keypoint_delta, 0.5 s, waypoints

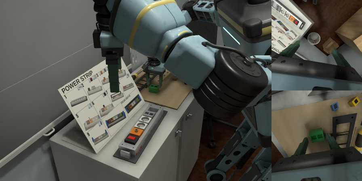R 84 696 1244, 0 100 1, -90 0 43, 61. L -56 294 574, 0 100 0, 1 0 -100, 110. Base. Camera 753, -1 51 86, 100 2 0

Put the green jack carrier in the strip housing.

R500515500463499516535499482 L500500500500499500500500500 B501500500
